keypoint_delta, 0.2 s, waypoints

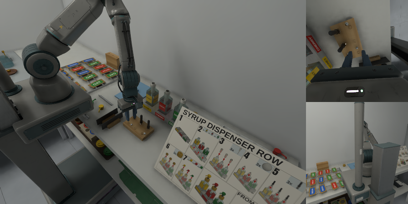R -77 560 542, 0 100 0, -81 0 -59, 29. Base. Camera 648, 4 64 76, 100 -6 0

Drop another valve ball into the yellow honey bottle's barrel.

R501525500 B500500500
